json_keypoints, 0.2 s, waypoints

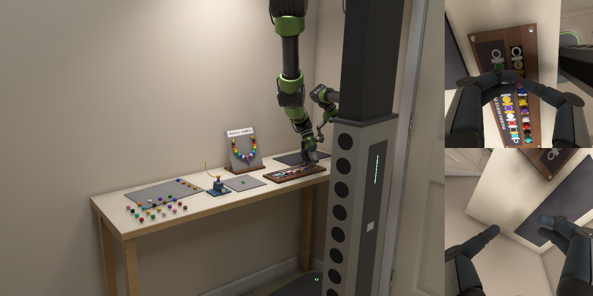R 277 -340 936, 7 -4 -100, 79 61 3, 60, tips 0 -39 137, 12 38 139, -12 38 139. L 253 -161 834, 1 -14 -99, -95 32 -5, 6, tips 0 13 129, 12 -9 130, -12 -11 130. Base. Camera -921 1343 1487, 74 -61 -29, -63 -77 -1
{"right": {"points": [268.7, -335.5, 1056.1, 245.1, -364.9, 935.4, 308.1, -315.8, 937.6], "thumb": [0.0, -39.2, 137.4], "index": [11.5, 37.8, 138.8], "middle": [-11.5, 37.8, 138.6]}, "left": {"points": [251.8, -144.7, 953.0, 240.7, -156.8, 833.4, 265.0, -165.1, 834.8], "thumb": [0.0, 12.8, 129.3], "index": [11.5, -9.0, 129.8], "middle": [-11.5, -11.1, 130.5]}, "base": [0.0, 0.0, 0.000]}

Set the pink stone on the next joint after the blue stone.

{"right": {"points": [268.7, -335.5, 1056.1, 245.2, -364.9, 935.4, 308.1, -315.8, 937.6], "thumb": [0.0, -39.1, 137.4], "index": [11.5, 37.7, 138.9], "middle": [-11.5, 37.5, 138.6]}, "left": {"points": [251.6, -145.5, 945.4, 242.0, -158.1, 825.9, 263.5, -165.4, 827.1], "thumb": [0.0, 11.3, 128.7], "index": [11.5, -9.7, 129.9], "middle": [-11.5, -7.4, 128.0]}}
